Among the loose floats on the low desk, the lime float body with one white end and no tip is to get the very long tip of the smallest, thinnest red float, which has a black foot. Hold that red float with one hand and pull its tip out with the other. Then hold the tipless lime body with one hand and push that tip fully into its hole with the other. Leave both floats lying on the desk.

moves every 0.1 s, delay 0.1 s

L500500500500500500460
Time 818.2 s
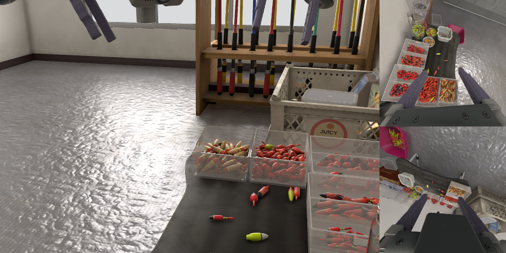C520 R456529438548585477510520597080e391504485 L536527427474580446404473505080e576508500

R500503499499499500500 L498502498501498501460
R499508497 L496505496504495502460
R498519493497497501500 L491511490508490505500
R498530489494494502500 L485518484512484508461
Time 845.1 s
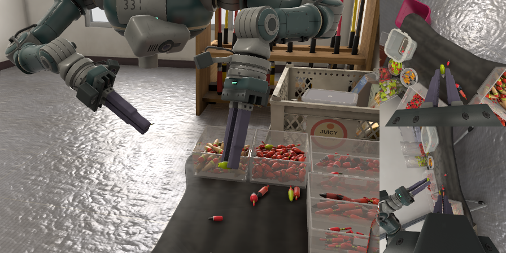C520 R475569423576552461464584541002e396544490 L509575402476593472459516590012e563521458

L470491548522493515500
L471491549525493511500
L472491549526494508500
L472491548526494504500
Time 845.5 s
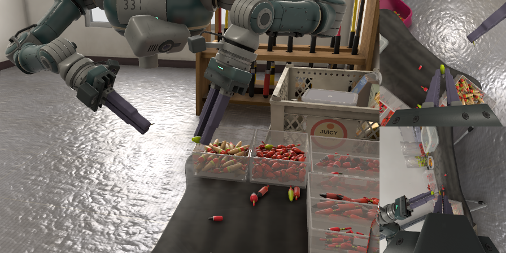C520 R475569423576552461464584541002e396544490 L499572419463593495450485585011e564520459

R501500501 L474491544525495500500
R502500502 L475493533522496497500
R502500502 L477495517518496496500
R502500502 L481497504512497497500
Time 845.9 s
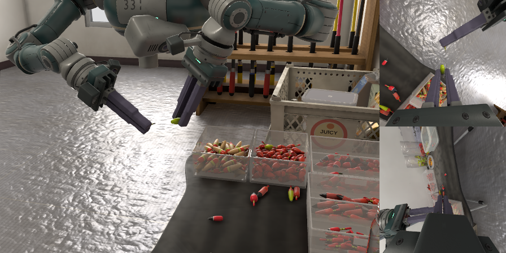C520 R476569424576552461464584541002e396544491 L488569435464590524443458571011e555522452

R502500502 L486498496507498498500
L492500494
hold
L499501499500500500500
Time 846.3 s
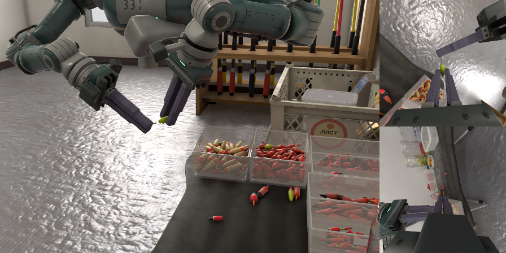C520 R476569424576552461464584541002e396545491 L484569433465589529441455567011e550523449

L500500500
hold
R501500500
R502499500
R503499501
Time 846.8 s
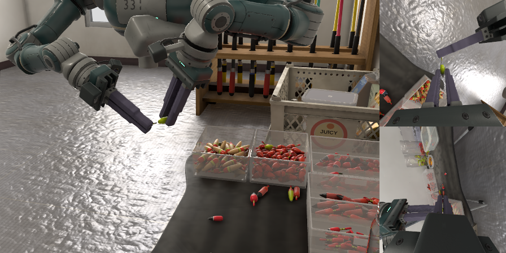C520 R477569424576552461464584541002e396545491 L484569433465589529441455567011e549523449

R503499501
R502500502
L500500500501498499500
R501500501 L500500501501497499500
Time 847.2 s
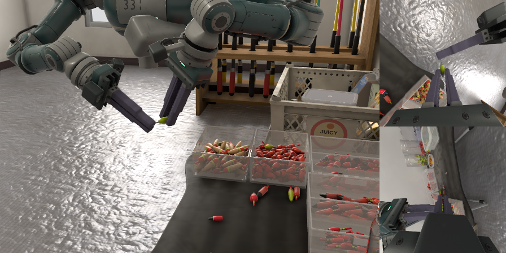C520 R478569425576552461464584541002e396545491 L484569433465589529441455567011e549523449

R501500501
L500500500500500500500
R501500501 L500500499499504501500
L500501499498505502500
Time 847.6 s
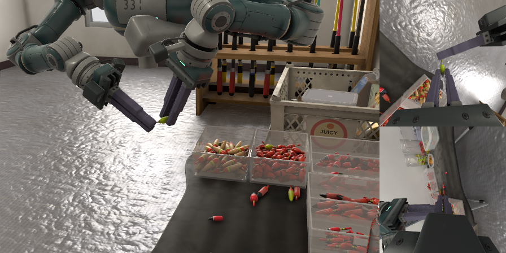C520 R478569425576552461464584541002e396545491 L484569434465589529439455565011e549523449

L499500500499502501500
R501500501 L499500500500499500500
hold
L500500500500499500500
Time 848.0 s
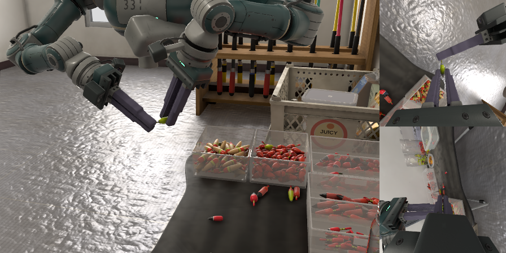C520 R478569425576552461464584541002e396545491 L484569434465589529442455568011e549523449

R501500500
hold
hold
R500500500501500499500 L499500500500499500500
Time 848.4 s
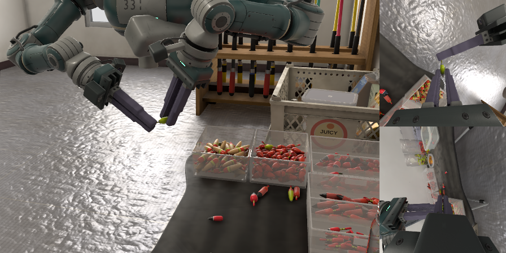C520 R478569426576552461464584541002e396545491 L484569434465589529441455567011e549523449

R500500500501501498500 L499500500501499499500
R501500501501501498500
R501500501501501499500 L500500500500501501500
R501500501500500500500 L500500499499502502500
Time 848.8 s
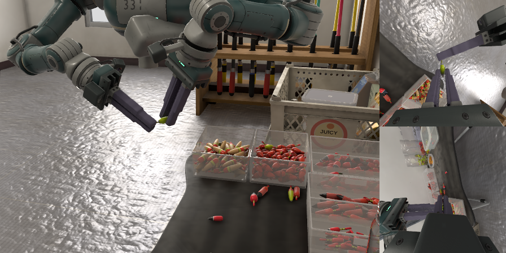C520 R478569426576551461466584542002e396545491 L484569434466589530440455566011e549523449

R502500500499499501500 L500501499498503501500
R502500500498498502500
R501499501498498502500 L499500500500500500500
R501499501 L499500500501498500500
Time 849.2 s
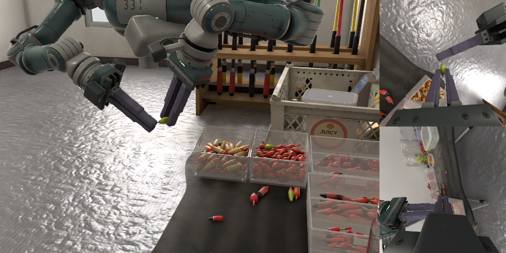C520 R478569426576552461463584540002e396545491 L484569433465589529442455568011e549523449

L499500500501497499500
R501500500501500500500 L500500500501497499500
R501500500502501499500
hold
